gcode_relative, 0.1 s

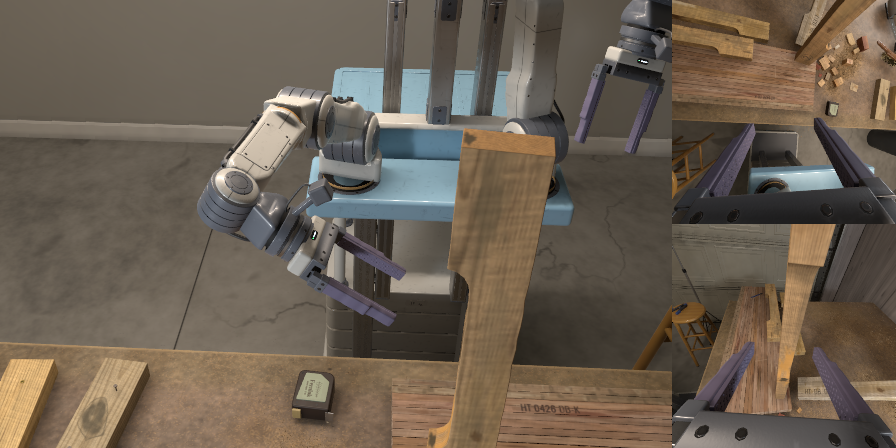R 862 -107 1375, 13 87 -48, 99 -15 0, 80. L 557 230 1439, 32 -21 -92, 16 -95 27, 80. Camera 1599 -134 2039, -80 -5 -60, -6 100 0

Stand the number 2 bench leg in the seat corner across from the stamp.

T1 G91 G1 X-0.1 Y-0.6 Z0.3
